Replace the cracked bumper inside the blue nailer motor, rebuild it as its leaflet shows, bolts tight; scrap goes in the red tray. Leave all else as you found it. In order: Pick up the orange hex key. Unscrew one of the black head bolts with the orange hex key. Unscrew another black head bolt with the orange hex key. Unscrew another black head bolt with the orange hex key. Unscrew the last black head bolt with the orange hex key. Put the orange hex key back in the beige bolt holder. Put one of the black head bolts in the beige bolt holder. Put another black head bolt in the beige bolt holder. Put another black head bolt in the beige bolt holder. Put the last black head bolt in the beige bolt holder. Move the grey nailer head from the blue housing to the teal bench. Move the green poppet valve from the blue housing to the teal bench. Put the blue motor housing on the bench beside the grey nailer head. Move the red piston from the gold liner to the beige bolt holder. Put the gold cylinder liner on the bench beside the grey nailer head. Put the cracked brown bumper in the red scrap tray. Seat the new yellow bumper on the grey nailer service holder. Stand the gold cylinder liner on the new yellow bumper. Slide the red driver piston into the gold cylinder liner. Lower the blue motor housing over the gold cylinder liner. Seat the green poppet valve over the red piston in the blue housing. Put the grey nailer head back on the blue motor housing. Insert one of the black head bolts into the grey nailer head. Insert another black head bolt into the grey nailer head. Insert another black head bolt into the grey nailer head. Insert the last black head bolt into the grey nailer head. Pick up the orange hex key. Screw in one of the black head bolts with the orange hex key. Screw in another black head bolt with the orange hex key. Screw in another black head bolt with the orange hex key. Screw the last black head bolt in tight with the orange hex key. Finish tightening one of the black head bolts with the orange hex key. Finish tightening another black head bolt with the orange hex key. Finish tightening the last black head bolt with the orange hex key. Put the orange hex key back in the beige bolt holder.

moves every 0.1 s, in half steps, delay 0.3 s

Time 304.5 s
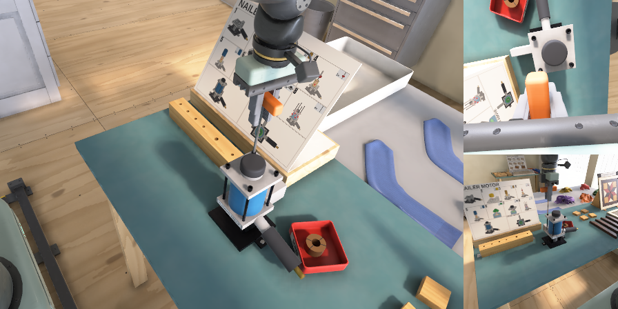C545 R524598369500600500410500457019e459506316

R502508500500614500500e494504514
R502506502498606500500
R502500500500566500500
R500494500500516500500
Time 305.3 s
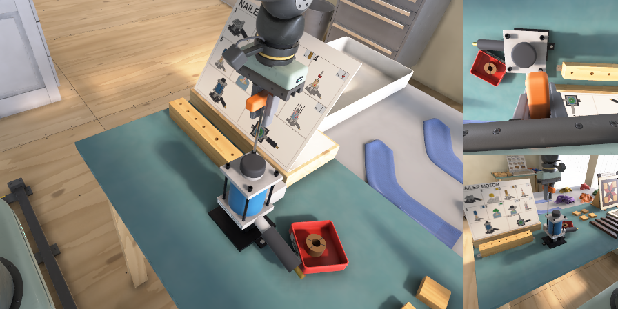C545 R524598370500600500426500567019e455506322

R498500500502384500500
R500500498502384502500
R500500498500384500500e517502480
R500500500500384500500
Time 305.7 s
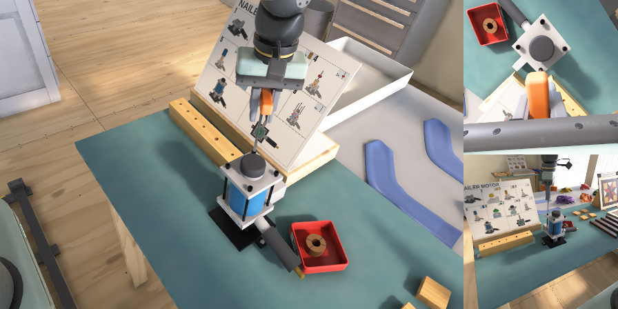C545 R524598370500600500401500489019e456506319

R500500498500384500500
R500500500500384500500
R500500500500384500500
R500500498500384500500
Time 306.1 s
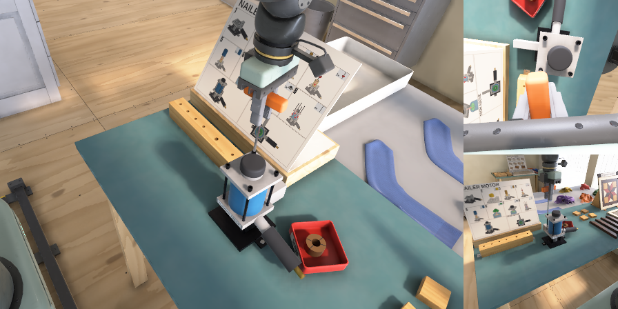C545 R524598369500600500445500416019e459506315

R500500498500384500500e519506477
R500500500500384500500
R502500500500384500500
R502500500500384500500
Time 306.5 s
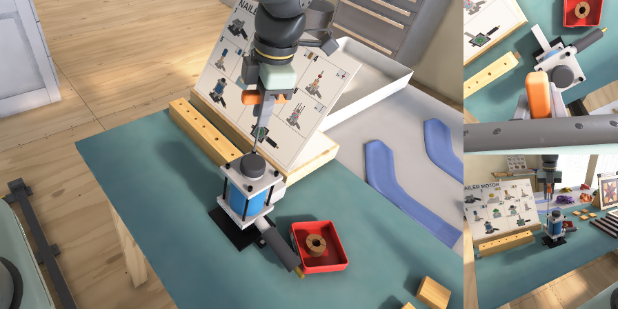C545 R524598369500600500530500404019e462507311

R502502500500382500500
R502502500500384500500
R500500502500384500500e523512475
R500500502500384500500
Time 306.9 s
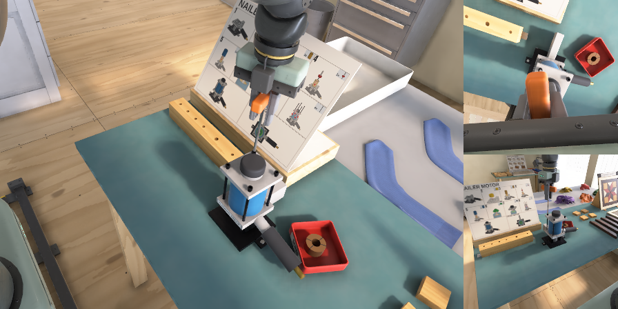C545 R524598369500600500593500462019e466508307

R502500500500384500500
R500500500500384500500
R498500500500384500500e529518473
R500502502500392500500
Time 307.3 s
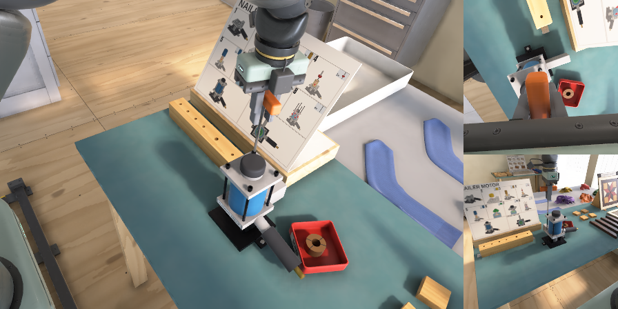C545 R524598369500600500588500548019e471511302

R502506500500432500500
R500510500
R498510500
R498510500500500502500
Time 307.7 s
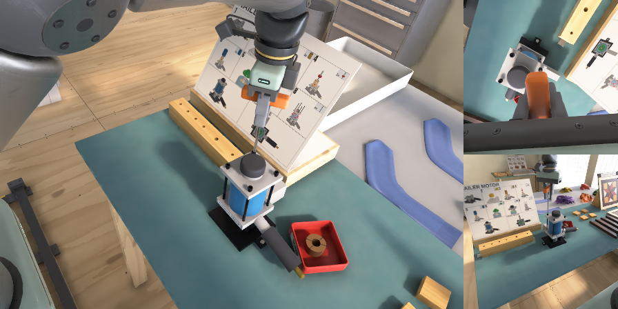C545 R525598369500600500526500597019e477515296

hold
hold
R498504500
R498498500
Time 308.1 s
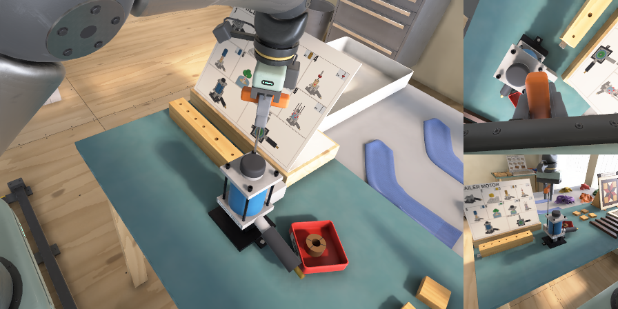C545 R524598369501600500521500598019e478515296

hold
hold
R498504502
R498510502
R500508500
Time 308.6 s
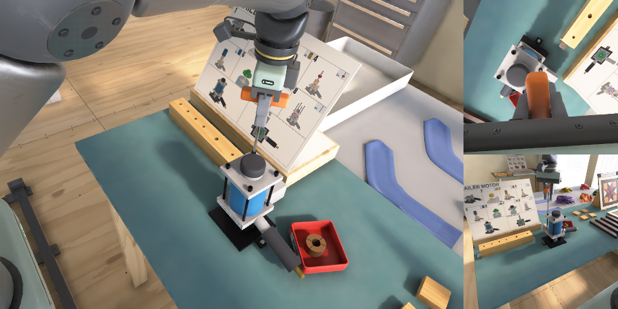C545 R524598369500600500521500598019e478515296

hold
hold
R500508500500550500500
R502508500500598500500
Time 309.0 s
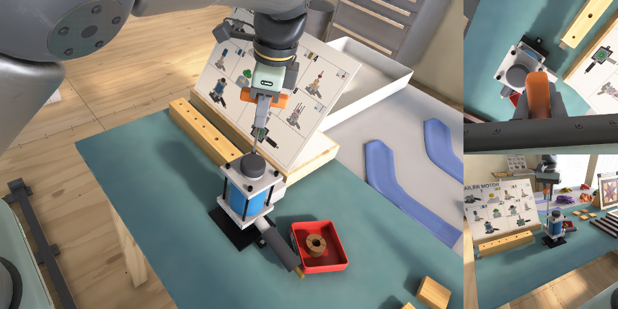C545 R524599369500600500521500598019e478515296

R502508500500616500500
R502508498500618500500
R500508498500618500500
R500508500500618500500e481490521
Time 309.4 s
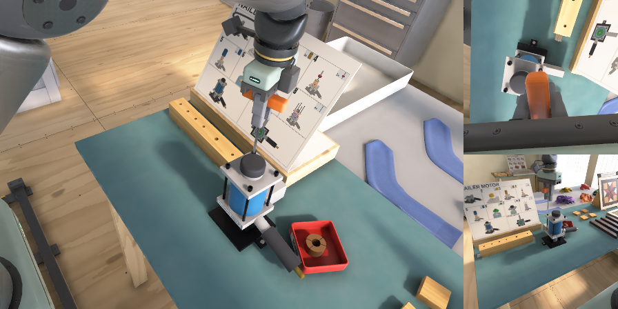C545 R524599369500600500563500578019e475513298

R500508500498618500500e483492520
R500508500498618500500e481492523
R500508500500618500500e481492523
R500508500500618500500e483492520
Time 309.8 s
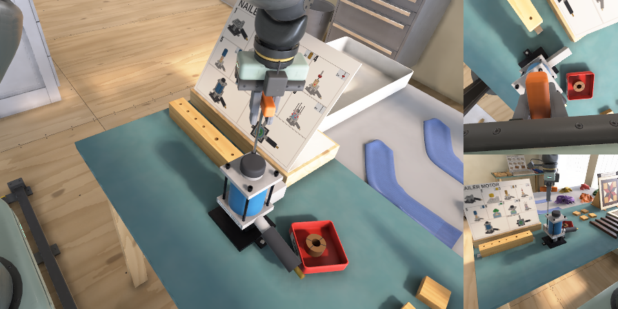C545 R524599369500600500600500501019e470510303

R500508500500618500500e483494520
R500508500500618500500e483494520
R500508500500618500500e485496520
R500508502500620500500e487496520
